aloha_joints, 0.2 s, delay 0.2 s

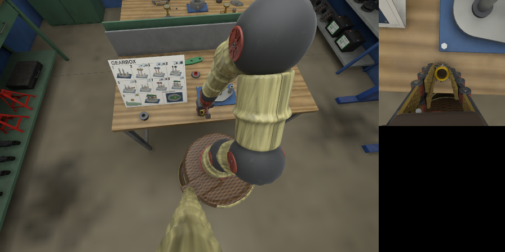R joints 18 -11 43 129 -1 8 1, 346 -104 40, 16 -6 -99, -31 -95 0, 31. Torso joints 196. Camera 23 164 841, 32 -17 -93, -47 -88 0
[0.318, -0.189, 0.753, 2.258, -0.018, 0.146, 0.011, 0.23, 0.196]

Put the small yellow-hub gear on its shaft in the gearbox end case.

[0.335, -0.276, 0.633, 2.282, -0.011, 0.325, 0.007, 0.00, 0.196]
